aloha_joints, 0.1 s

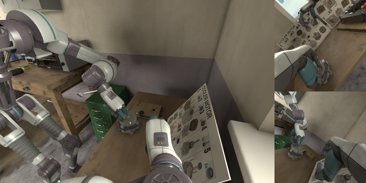R joints 76 30 -42 72 119 -80 -76, 771 -64 169, -9 56 -82, -14 81 57, 19, tips 24 31 133, 25 86 135, 8 54 93. L joints 66 45 -64 134 22 -89 50, 555 93 79, 6 17 -98, -94 33 0, 0, tips 24 -45 132, 28 -70 135, 9 -54 90. Torso joints 458. Base. Camera 811 -359 535, -27 82 -51, 96 28 -4
[1.149, 0.792, -1.109, 2.344, 0.382, -1.558, 0.876, 0.00, 0.024, -0.045, 0.132, 0.028, -0.070, 0.135, 0.009, -0.054, 0.090, 1.335, 0.522, -0.739, 1.249, 2.081, -1.396, -1.328, 0.16, 0.024, 0.031, 0.133, 0.025, 0.086, 0.135, 0.008, 0.054, 0.093, 0.458, 0.000, 0.000, 0.000]

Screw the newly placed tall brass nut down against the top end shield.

[1.212, 0.911, -1.144, 2.308, 0.625, -1.201, 0.482, 0.00, 0.024, -0.048, 0.131, 0.028, -0.067, 0.134, 0.009, -0.054, 0.086, 1.334, 0.521, -0.740, 1.245, 2.081, -1.397, -1.330, 0.16, 0.024, 0.030, 0.133, 0.025, 0.086, 0.135, 0.008, 0.055, 0.093, 0.458, 0.000, 0.000, 0.000]
